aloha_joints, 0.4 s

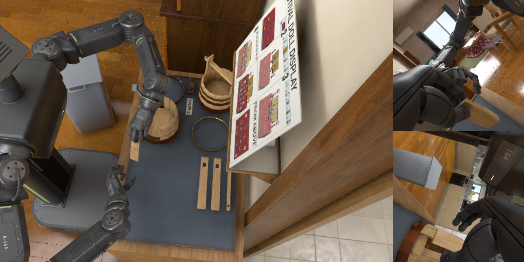R joints 34 69 -45 122 138 -58 -144, 371 -120 157, 42 78 -47, -85 52 10, 41, tips 13 12 105, 20 66 106, 5 66 106, -8 34 55, -18 33 50. L joints 85 43 -82 112 132 -52 -55, 389 -8 219, -9 -37 -92, 32 87 -38, 3, tips 13 -32 104, 20 -47 105, 6 -47 106, -8 -35 47, -18 -35 43. Torso joints 618. Base. Camera 571 -463 1183, 2 46 -89, 99 8 6
[1.476, 0.748, -1.431, 1.954, 2.297, -0.905, -0.969, 0.03, 0.013, -0.032, 0.104, 0.020, -0.047, 0.105, 0.006, -0.047, 0.106, -0.008, -0.035, 0.047, -0.018, -0.035, 0.043, 0.591, 1.211, -0.785, 2.136, 2.410, -1.012, -2.512, 0.51, 0.013, 0.012, 0.105, 0.020, 0.066, 0.106, 0.005, 0.066, 0.106, -0.008, 0.034, 0.055, -0.018, 0.033, 0.050, 0.618, 0.000, 0.000, 0.000]

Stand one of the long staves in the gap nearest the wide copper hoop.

[1.725, 0.710, -1.500, 1.775, 2.252, -1.281, -0.924, 0.00, 0.014, -0.045, 0.100, 0.019, -0.042, 0.103, 0.005, -0.041, 0.103, -0.009, -0.036, 0.047, -0.018, -0.034, 0.043, 0.613, 1.219, -0.876, 2.152, 2.330, -0.580, -2.080, 0.50, 0.013, 0.013, 0.105, 0.020, 0.065, 0.106, 0.005, 0.067, 0.106, -0.009, 0.034, 0.056, -0.018, 0.032, 0.050, 0.619, 0.000, 0.000, 0.000]
